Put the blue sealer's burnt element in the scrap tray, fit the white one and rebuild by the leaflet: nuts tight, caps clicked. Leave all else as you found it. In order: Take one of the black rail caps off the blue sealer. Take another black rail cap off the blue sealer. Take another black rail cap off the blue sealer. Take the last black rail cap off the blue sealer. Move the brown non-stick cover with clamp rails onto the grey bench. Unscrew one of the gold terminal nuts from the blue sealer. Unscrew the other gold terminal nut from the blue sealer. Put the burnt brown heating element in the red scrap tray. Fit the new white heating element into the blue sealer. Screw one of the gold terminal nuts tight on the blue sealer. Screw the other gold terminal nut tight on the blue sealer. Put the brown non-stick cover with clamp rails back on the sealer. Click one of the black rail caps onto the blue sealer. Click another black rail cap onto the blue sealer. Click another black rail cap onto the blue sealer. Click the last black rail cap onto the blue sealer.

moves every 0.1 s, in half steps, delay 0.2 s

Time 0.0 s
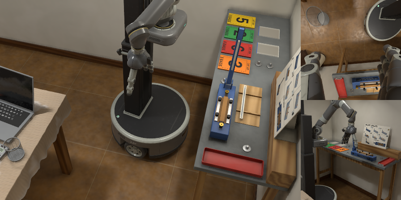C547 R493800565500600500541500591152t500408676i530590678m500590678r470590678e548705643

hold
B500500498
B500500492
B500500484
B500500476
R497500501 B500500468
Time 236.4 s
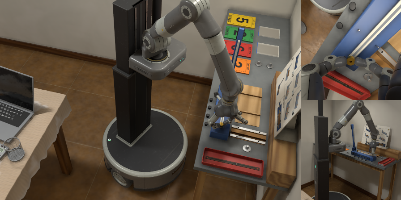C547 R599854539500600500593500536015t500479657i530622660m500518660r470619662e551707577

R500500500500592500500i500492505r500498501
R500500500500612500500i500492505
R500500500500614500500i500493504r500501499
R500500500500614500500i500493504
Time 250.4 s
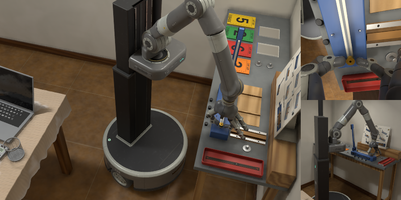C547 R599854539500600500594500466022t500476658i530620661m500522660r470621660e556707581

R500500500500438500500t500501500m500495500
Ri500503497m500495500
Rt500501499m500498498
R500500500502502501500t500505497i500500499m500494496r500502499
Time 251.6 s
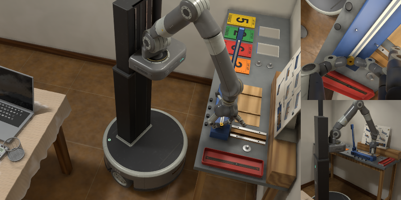C547 R599854539500600500598500521015t500479657i530606672m500517660r470611668e552707578

R500498500500614500500
R498500499498614499500r500496502
R498500499498614499500e533502533
R500498500500614500500r500496502
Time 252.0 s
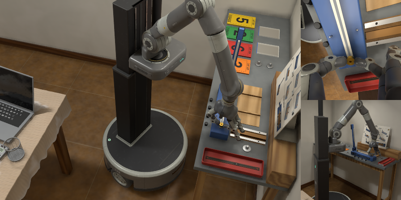C547 R599854539500600500579500439015t500479657i530602674m500517660r470605672e558707583

R500500500500614500500
R498500499500614500500r500496502
R498498499500614500500
R500500500500614500500
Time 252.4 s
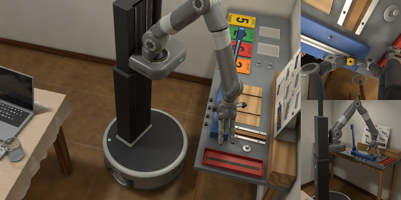C547 R598854539500600500502500400015t500479657i530602674m500517660r470601674e565708590

R500500500500614500500i500506496r500497501
R500498500500604500500t500506497i500505497m500491495r500498501
R500498500500562500500t500502499i500502499m500497499r500501500
R500500500499512502500t500499500i500499500m500501500r500502499
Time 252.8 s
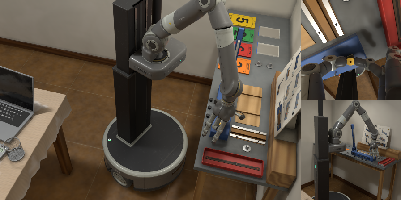C547 R598854539500600500424500435015t500479657i530602674m500517660r470598675e572710597

R498500499499452502500t500498500i500499501m500502500
R500500500500404500500t500497500
R498500499500388500500i500497502
R500500500500386500500i500504498m500502500r500505497
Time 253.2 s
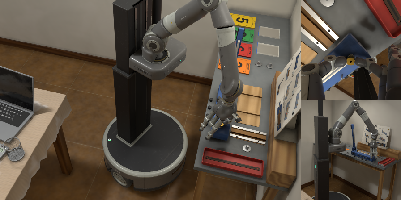C547 R598854539499600500417499444018t500478658i530602674m500519660r470598675e573711598

R502498501500386500500
R500498500502386501500i500509494m500501500r500509495
R501500498502386501500t500501500i500512492r500513492
R501500498500386500500i500509494r500515490
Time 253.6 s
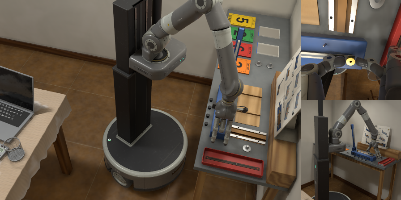C547 R598854539500600499489499401022t500475658i530603673m500521660r470602673e566708591

R500500500500386500500i500513490r500513490
R499500502502386501500i500510492r500508494
R500500500502386501500i500506495
R500500500500388500500i500505496
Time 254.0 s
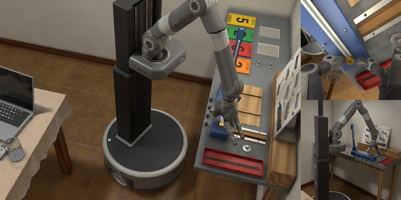C547 R599854539500600499570499429022t500476658i530614666m500521660r470618663e559707585

R499500502500388500500i500504496
R499500502502394501500t500504500i500507494m500496500r500503497
R500500500502436501500t500505500m500495500
Rt500500501m500495500
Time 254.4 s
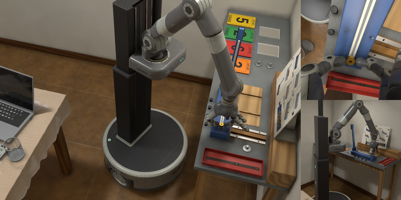C547 R599854539500600499600500509022t500476658i530619662m500521660r470622660e553707579

Rt500501499i500502498m500497498r500500499
Rt500504497i500497502m500493495r500494505
Rt500508495i500493506m500489493r500493506
Ri500492506m500488494r500492506
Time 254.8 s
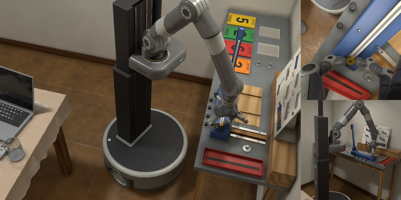C547 R599854539500600500593500537018t500477658i530624658m500519661r470624657e551707577

R500498500500508500500t500508497i500492506r500492506
R500498500500550500500i500492506m500488495r500492506
R500498500498594499500i500492505r500492505
R500498500498612499500i500492505m500487494r500492505
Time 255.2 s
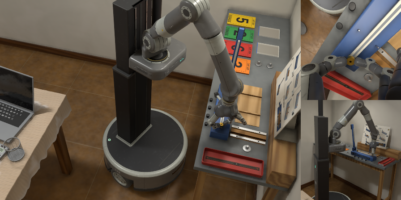C547 R599854539499600500594501534015t500479657i530615664m500518659r470615664e551707577

R500500500500614500500i500492505r500492505
R501500498500614500500i500492505r500492505
R500498500500614500500i500492505r500492504
R500500500498614499500i500494503r500493504
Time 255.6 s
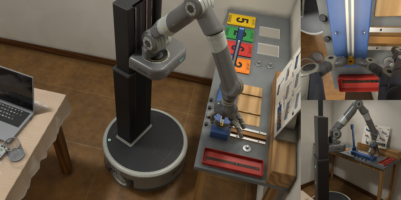C547 R598854539500600500590500457015t500479657i530606671m500518660r470606671e557707582

R500500500498614499500r500494503
R498498499500614500500
R498500499500612500500i500498501
R500500500500612500500
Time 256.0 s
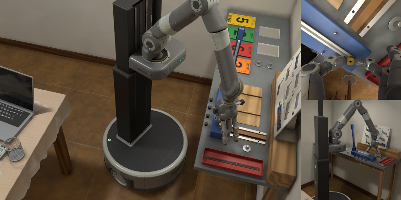C547 R598854539500600500524500403015t500479657i530598675m500518660r470597676e563707588

R500500500500614500500
R498500499500614500500
R500500500498606499500t500506497i500499500m500491495
R500500500497564501500t500502499i500499500m500497499
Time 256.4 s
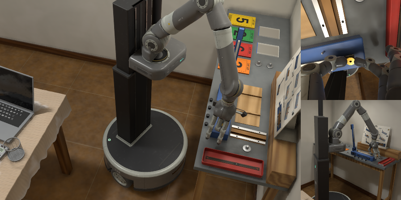C547 R598854539500600500441500420015t500479657i530596676m500517660r470595676e569709595

R498500499499510502500t500499500i500501500m500501500
R498500499500450500500t500498500m500502500
R498500499500406500500t500497500m500502500
R500500500502388501500
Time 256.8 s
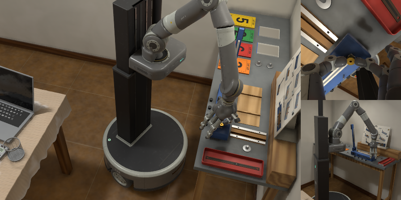C547 R598854539500600499410500456017t500478658i530595676m500519660r470595676e574711599

R501498498500384500500
R500500500500386500500
R500500500502386501500
R502498501502386501500i500513492m500501500r500515492
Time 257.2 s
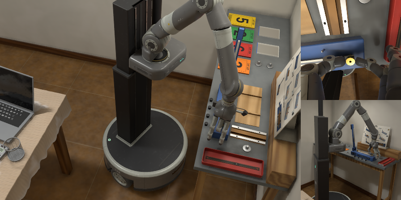C547 R598854538500600499468499405021t500476658i530597676m500520660r470595676e567708592

R502500501500386500500i500515491r500517491
R500500500500386500500t500501500i500515491r500516490
R500500500502388501500i500513491r500513491
R500500500502386501500i500511491r500511491
